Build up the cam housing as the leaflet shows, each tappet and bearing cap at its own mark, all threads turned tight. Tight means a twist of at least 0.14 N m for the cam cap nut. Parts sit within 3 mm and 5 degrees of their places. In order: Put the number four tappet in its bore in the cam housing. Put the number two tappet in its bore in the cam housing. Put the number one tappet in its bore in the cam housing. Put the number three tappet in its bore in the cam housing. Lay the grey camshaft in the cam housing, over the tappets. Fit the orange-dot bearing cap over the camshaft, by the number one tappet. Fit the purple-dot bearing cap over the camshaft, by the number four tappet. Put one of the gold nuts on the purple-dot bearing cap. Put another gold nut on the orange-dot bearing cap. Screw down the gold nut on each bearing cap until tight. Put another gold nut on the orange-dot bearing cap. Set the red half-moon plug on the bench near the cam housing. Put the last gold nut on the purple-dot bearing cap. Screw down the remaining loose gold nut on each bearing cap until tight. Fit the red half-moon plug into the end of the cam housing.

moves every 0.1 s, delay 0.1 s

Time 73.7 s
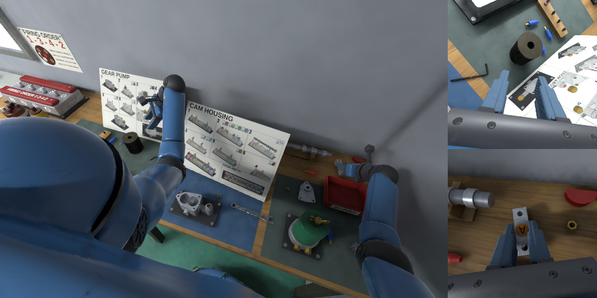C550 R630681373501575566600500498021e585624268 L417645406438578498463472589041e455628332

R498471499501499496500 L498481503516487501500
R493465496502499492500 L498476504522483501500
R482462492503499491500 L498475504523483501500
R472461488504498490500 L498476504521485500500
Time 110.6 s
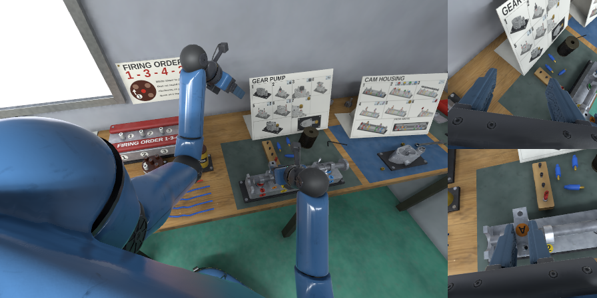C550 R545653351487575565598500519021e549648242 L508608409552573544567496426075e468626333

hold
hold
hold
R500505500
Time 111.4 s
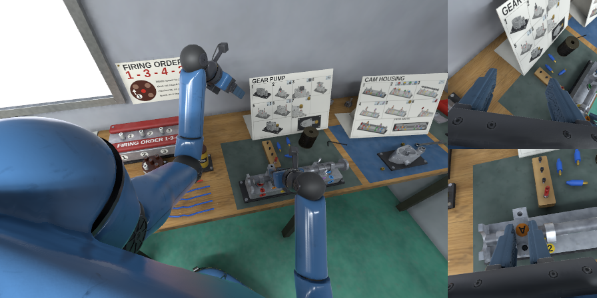C550 R545659351487574565598500519021e549648239 L508608409552573544567496426075e468626333

R499510500499500500510
R499505500500500500508
R500502500
hold
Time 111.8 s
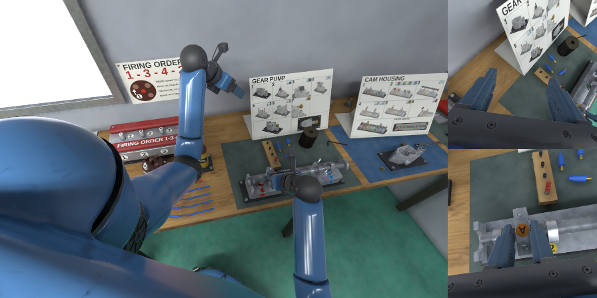C550 R545662351487575565598500519031e549649238 L508608409552573544567496426075e468626333

hold
hold
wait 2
R500491499
R500482499500500501504
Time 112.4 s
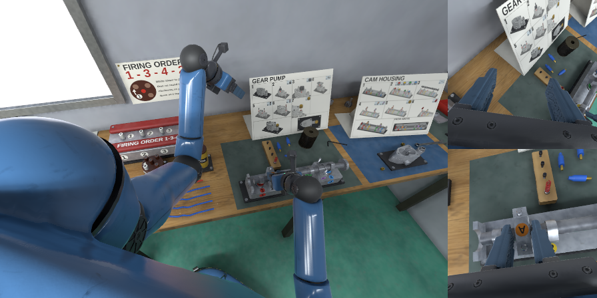C550 R545661351487575565598500519029e549649239 L508608409552573544567496426075e468626333

R502475498502500502500
R507470495504500503512
R516468488505501504500
R526469481505504503511
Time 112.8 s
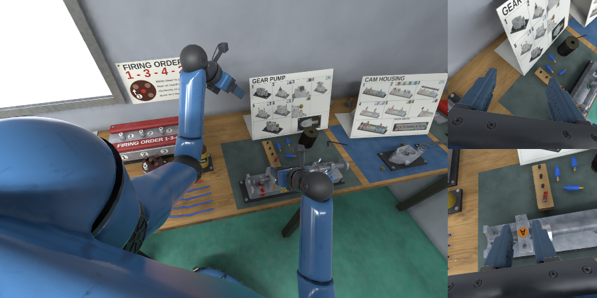C550 R549648348484570569598504519041e551648239 L508608409552573544567496426075e468626333

R534474475503506501500
R539478472502507500500
R541482471500509499500
R542484471499510498500
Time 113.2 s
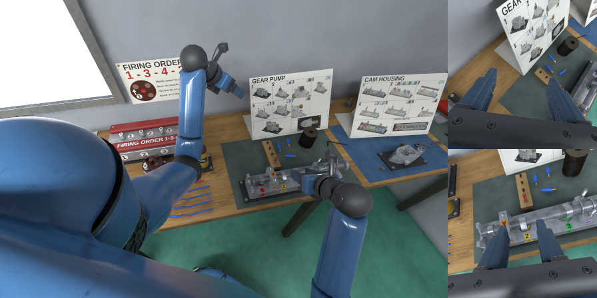C550 R565638336492568573600504508042e553650234 L508608409552573544567496426075e468626333

R543486470499511498500
R542487470499511498500
R537489474498510498500
R531491478498509498500
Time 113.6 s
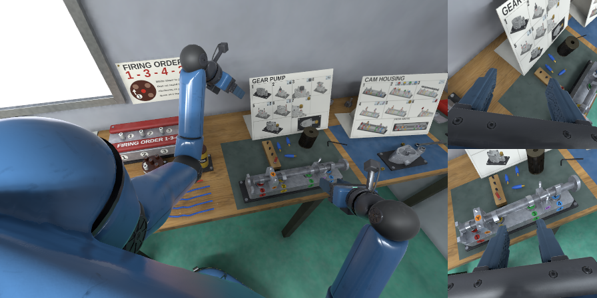C550 R582632323505569572600501492042e556650231 L508608409552573544567496426075e468626333

R523493484499507498500
R515496490499505499500
R507498495
hold
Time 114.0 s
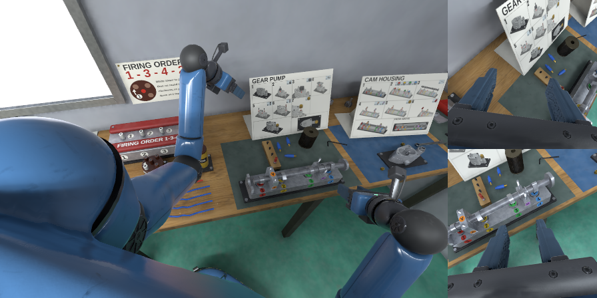C550 R590630318511570571599500485042e558650231 L508608409552573544567496426075e468626333

hold
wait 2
B501498500
B503493502
B507485504
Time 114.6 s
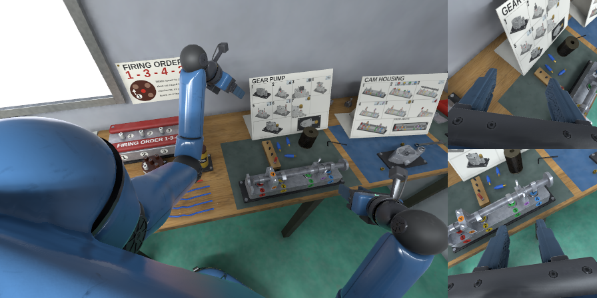C550 R590630317511570570599499485042e559650231 L508608409552573544567496426075e469626333

B511477506
B514470508
B517464510
B520458512
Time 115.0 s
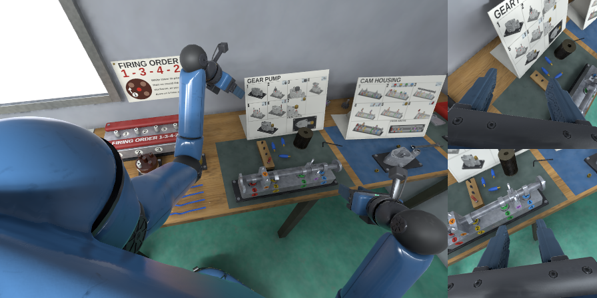C550 R590630318511570571599499485042e558650231 L508608409552573544567496426075e468626333

B522453514
B524448515
B526444516
B528441516
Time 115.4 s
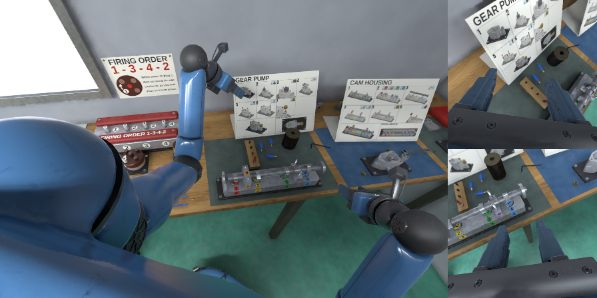C550 R590630318511570571599499485042e558650231 L508608409552573544567496426075e469626333

B529440517
B529439517
B529438518
B529439517
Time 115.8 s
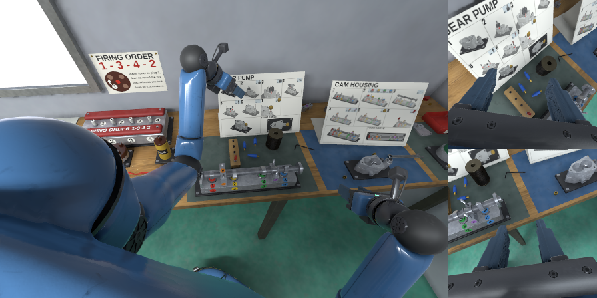C550 R590630318511570571599499485042e557650231 L508608409552573544567496426075e467626333

B528441517
B527444516
B525447515
B523451514
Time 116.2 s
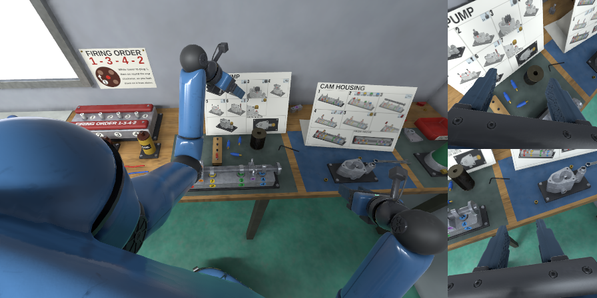C550 R589630318511570571599500485042e557650231 L507608409552573544567496426075e467626333

B520457512
B518463510
B515469509
B511475507
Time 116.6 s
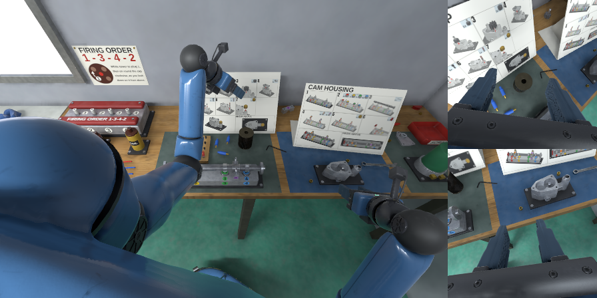C550 R589630318511570571599500485042e557650231 L507608409552573544567496426075e467626333

B507483505
B504491503
B502496501
B503497501
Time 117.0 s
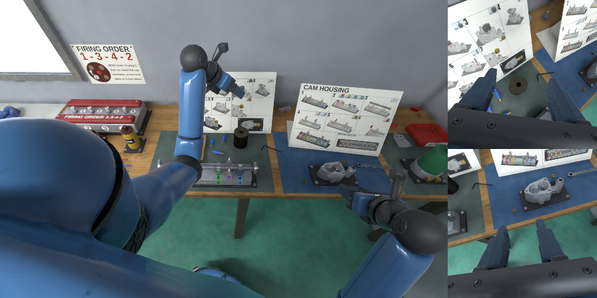C550 R589630318511570571599500485042e557650231 L507608409552573544567496426075e467626334

B505495502
B509492503
B512488503
B516485505
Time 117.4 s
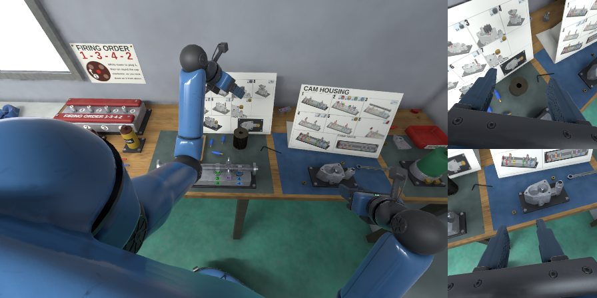C550 R590630318511570571599499485042e558650231 L508608409552573544567496426075e469626333

B519482506
B521480507
B523478508
B525476509
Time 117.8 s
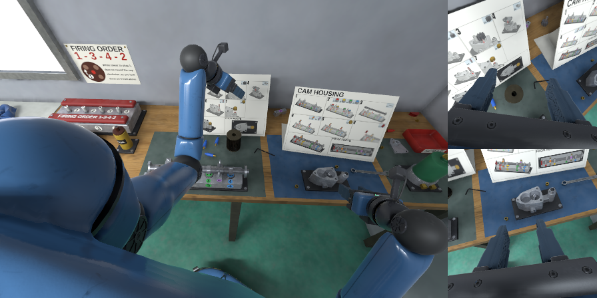C550 R590630318511570571599499485042e558650231 L508608409552573544567496426075e468626333

B528474509
B530471509
B532470510
B533468511
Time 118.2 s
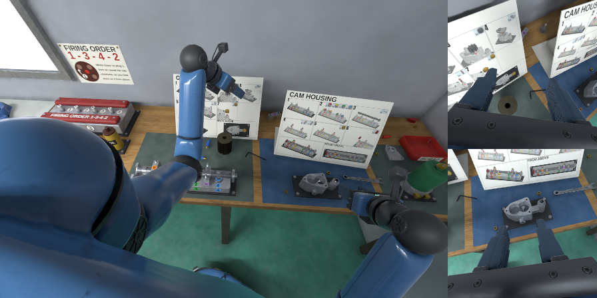C550 R590630318511570571599499485042e558650231 L508608409552573544567496426075e468626333

B534467512
B535467512
B536466512
B537465512
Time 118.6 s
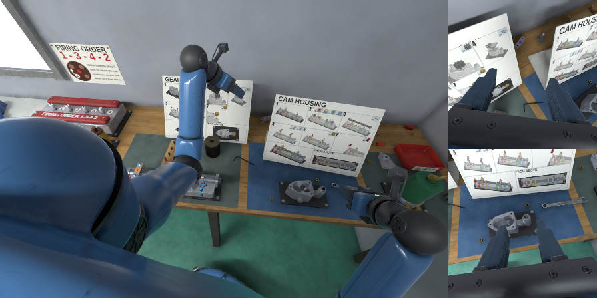C550 R590630318511570571599499485042e558650231 L508608409552573544567496426075e468626333

B537465512
B537466512
B536466512
B535466512
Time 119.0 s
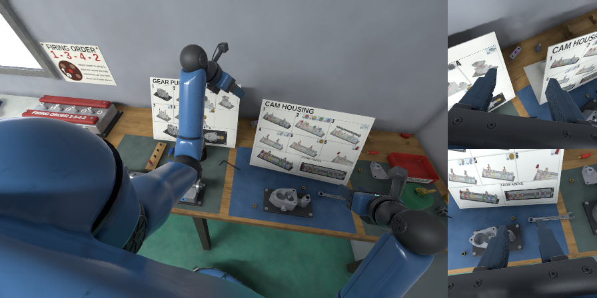C550 R589630318511570571599499485042e557650231 L508608409552573544567496426075e467626333

B534468511
B533469511
B531470510
B529472510
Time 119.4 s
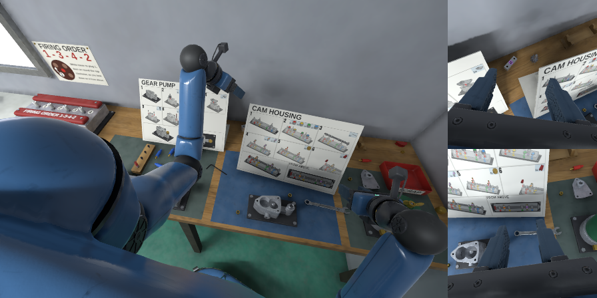C550 R590630317511570570599499485042e557650231 L508608409552573544567496426075e468626333

B528474509
B526476508
B523478508
B520480507
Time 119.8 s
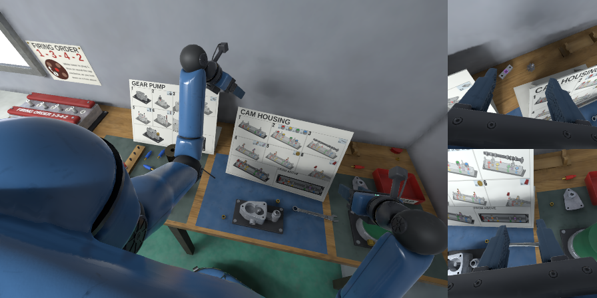C550 R589630317511570570599500485042e557650231 L508608409552573544567496426075e467626333

B517483506
B515486505
B512489504
B509492503
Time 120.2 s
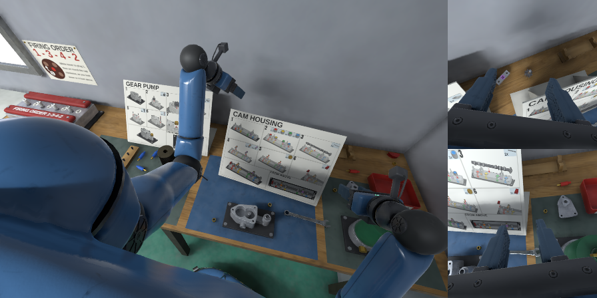C550 R589630318511570571599500485042e557650231 L508608409552573544567496426075e467626333

B505495502
hold
hold
hold
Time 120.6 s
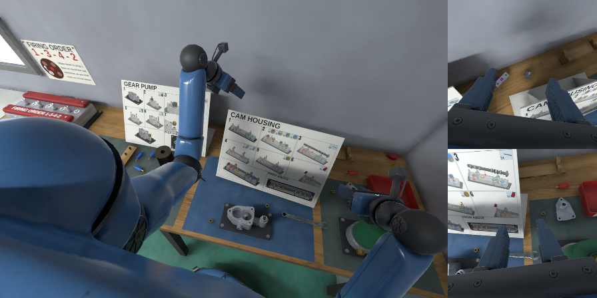C550 R590630317511570570599499485042e557650231 L508608409552573544567496426075e467626333

hold
hold
hold
L504504504499499500497
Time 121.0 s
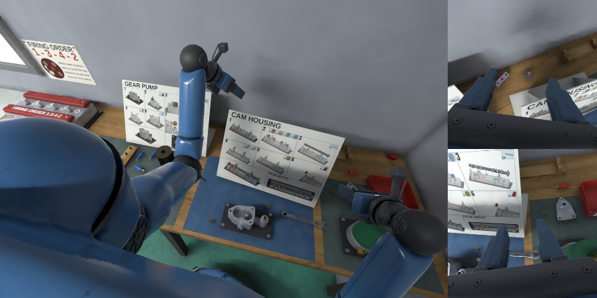C550 R590630317511570571599499485042e558650231 L508608409552573544567496426075e468626333

L506509509497499501500
L510516516496499501500
L514522521495498501500
L516527524495497502500
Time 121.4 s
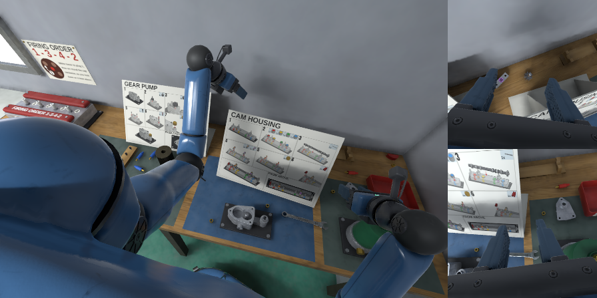C550 R590630318511570571599499485042e558650231 L512615416550577540569492428072e470624335

L516530525495498502500
L513532522
L510533518499500501500
L505531513
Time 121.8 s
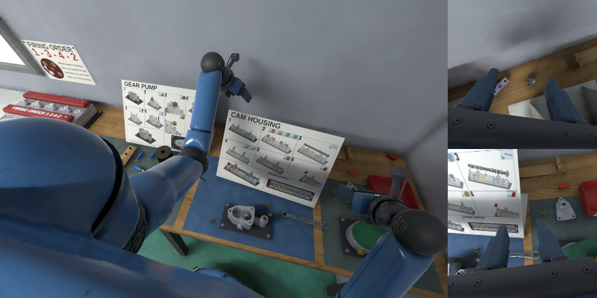C550 R590630317511570570599499485042e557650231 L518629425548580536570490429072e473621337

L501529509502501500500
L498529506504502499500
L496529503505503498500
L494529501506503498500
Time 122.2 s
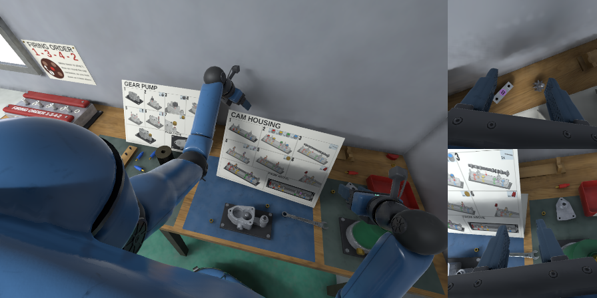C550 R590630318511570571599499485042e558650231 L518642429550578538568492427072e471625334

L493528500507504498500
L493527500507503498500
L492527500506500499500
L492528499505497500500
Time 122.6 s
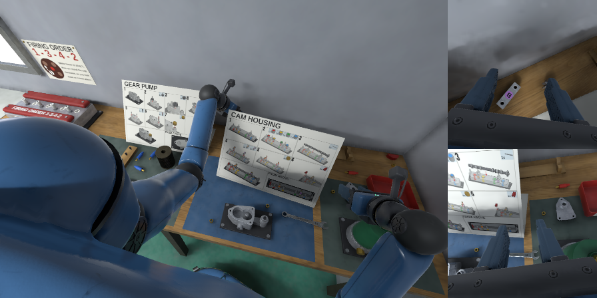C550 R590630318511570571599499485042e558650231 L515655429553572544565498424072e468632327

L493529498503495500500
L494529499501494500500
L495528499500493500500
L497522499500494501500
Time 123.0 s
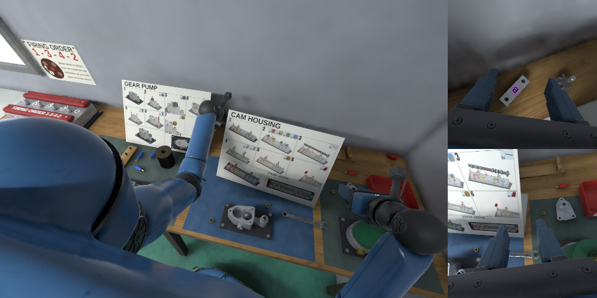C550 R590630318511570571599499485042e558650231 L512668429549571550572500430072e467636321

L498516499500496501500
L499507500
hold
hold
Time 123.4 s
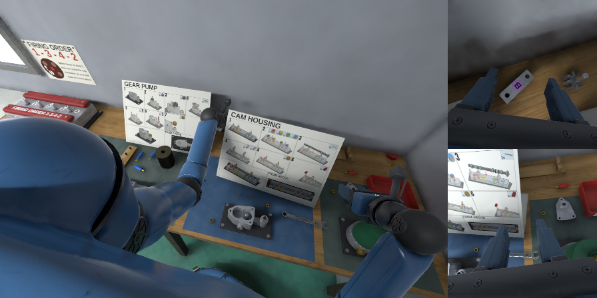C550 R590630318511570571599499485042e558650231 L512672428547572552574501433072e467637320

hold
hold
L499499500
L498499500
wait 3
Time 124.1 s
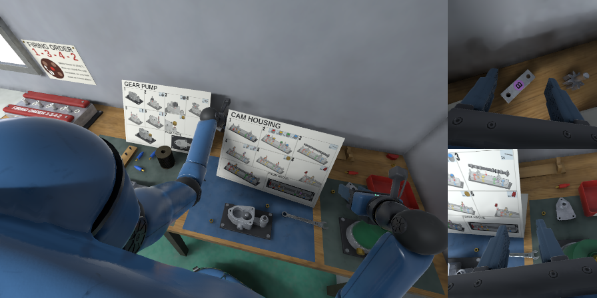C550 R590630318511570571599499485042e558650231 L511672428547572552574501433072e467637320

L500505501499498500500
L500511501499497501500
L499515501499496501500
L499517502498495501500
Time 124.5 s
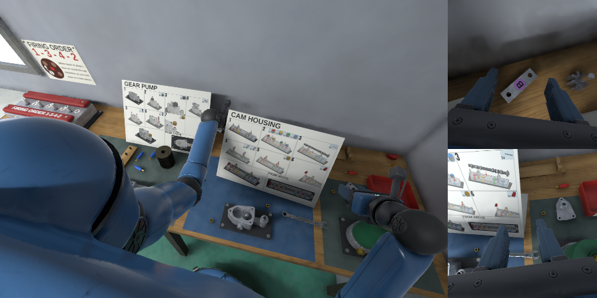C550 R590630318511570571599499485042e558650231 L511676429544573553577500436072e467637320

L499517502498496501500
L499514501499497501491
L499512500
L499510500500498500500
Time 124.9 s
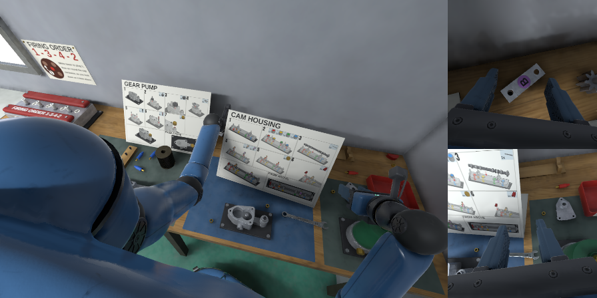C550 R590630318511570571599499485042e558650231 L510683430540574553580500439072e468636320

hold
L500501499
hold
L500500500500500500492
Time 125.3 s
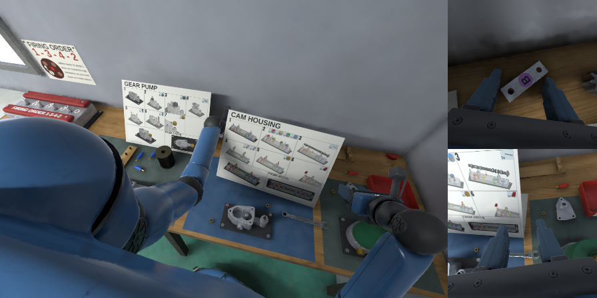C550 R590630318511570571599499485042e558650231 L510684430540574554580500441063e468636320

hold
hold
hold
L500499499500500500492
L499499498
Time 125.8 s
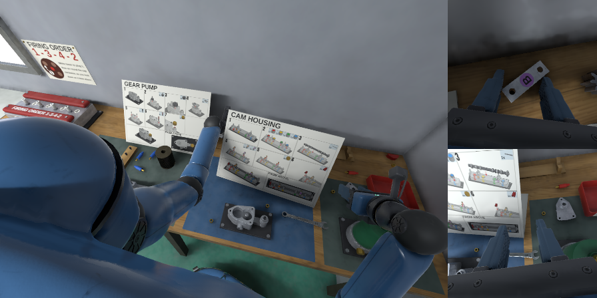C550 R590630318511570571599499485042e558650231 L510684430540574554580500441047e468636320

L498500498500500500492
L498500497
L497500496500500500493
L497500496
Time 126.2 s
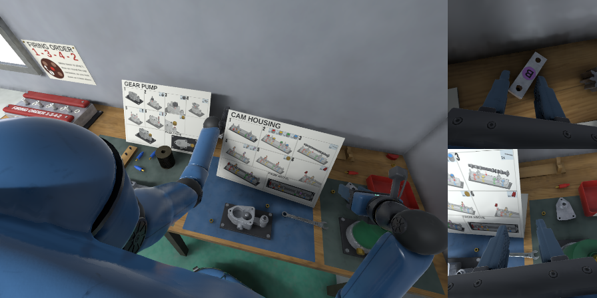C550 R590630318511570571599499485042e558650231 L509684428540574554580500441032e468637319

L497500496500500500494
L497500496
L498500497
L498499497
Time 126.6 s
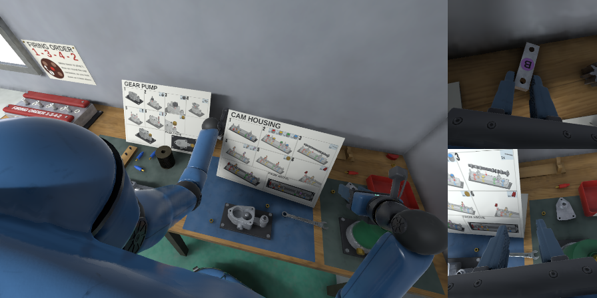C550 R590630318511570571599499485042e558650231 L508684427540574554580500441026e467639317

hold
hold
hold
L500500500500500500508
hold
